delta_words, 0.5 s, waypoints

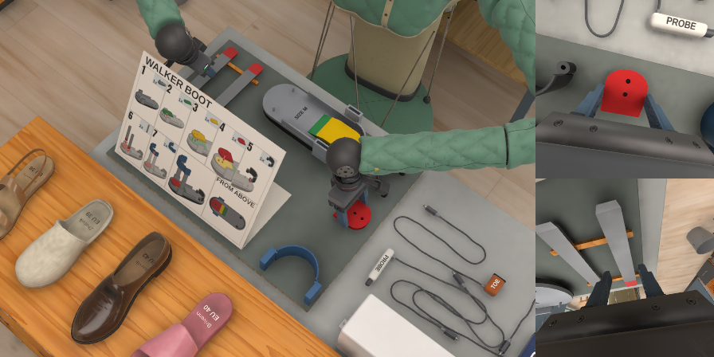R -131 1601 1195, 27 91 32, -77 0 63, 48. L 248 1642 802, 20 97 -16, -64 0 -77, 69. Camera 1673, 2 88 48, 100 -2 0

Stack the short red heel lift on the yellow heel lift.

R right 0 tipaway 0 L up 74 away 75 tipaway 0 close 9
